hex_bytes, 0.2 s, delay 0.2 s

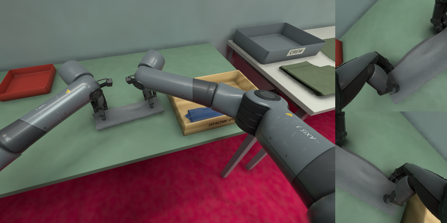R -80 507 503, 10 95 -29, -30 30 90, 38, tips 17 19 124, 26 76 125, 6 71 125, -15 72 121. L -273 505 434, 11 94 -33, 29 -35 -89, 38, tips 17 -15 124, 25 -68 125, 6 -71 125, -15 -72 121. Base. Head 0 49. Camera 536, 0 75 66, 100 0 0

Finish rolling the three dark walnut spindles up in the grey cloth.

8008007FB800800800BDB80181E8007FC7D88008007D28018047CB8007FA7E97EE800800800C978007D28007FC83B801800828800804831800800800800800800
